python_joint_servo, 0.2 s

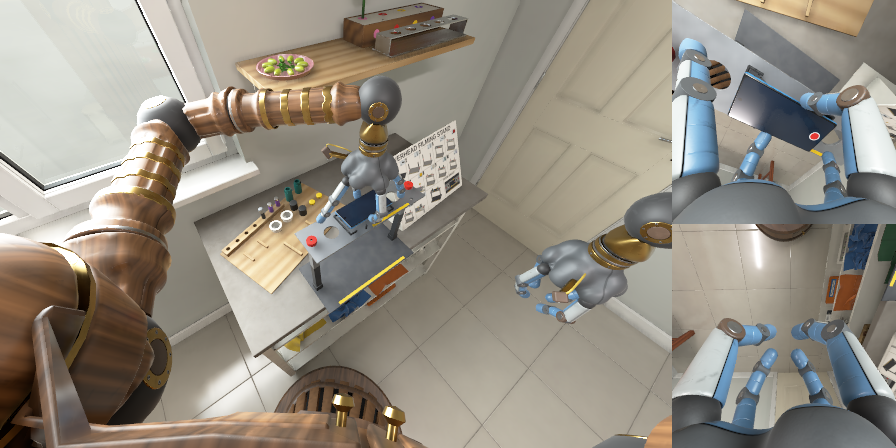R joints 91 84 -90 139 86 -95 47, 426 -410 249, 0 0 -100, 100 2 0, 38, tips 0 -29 179, 28 0 179, 0 29 178, -28 0 179. L joints 31 88 -83 116 91 -97 -60, 566 31 309, 0 0 -100, 82 57 0, 68, tips 0 44 178, 129 0 171, -1 -43 177, -115 0 177. Torso joints 431. Base. Camera 110 13 809, 60 13 -79, 21 -98 0
right.servo_j([1.587, 1.465, -1.566, 2.429, 1.500, -1.652, 0.819])
right.gripper.move(0.038)
right.move_thumb(0.000, -0.029, 0.179)
right.move_index(0.028, 0.000, 0.179)
right.move_middle(0.000, 0.029, 0.178)
right.move_ring(-0.028, 0.000, 0.179)
left.servo_j([0.544, 1.538, -1.443, 2.028, 1.594, -1.697, -1.050])
left.gripper.move(0.068)
left.move_thumb(0.000, 0.044, 0.178)
left.move_index(0.129, 0.000, 0.171)
left.move_middle(-0.001, -0.043, 0.177)
left.move_ring(-0.115, 0.000, 0.177)
torso.move(0.431)
base.move(0.000, 0.000, 0.000)

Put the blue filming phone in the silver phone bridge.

right.move_index(0.029, 0.000, 0.178)
right.move_middle(0.000, 0.028, 0.178)
right.move_ring(-0.028, 0.000, 0.178)
left.servo_j([0.540, 1.538, -1.447, 2.025, 1.593, -1.699, -1.054])
left.gripper.move(0.053)
left.move_thumb(0.000, 0.022, 0.168)
left.move_middle(-0.001, -0.011, 0.162)
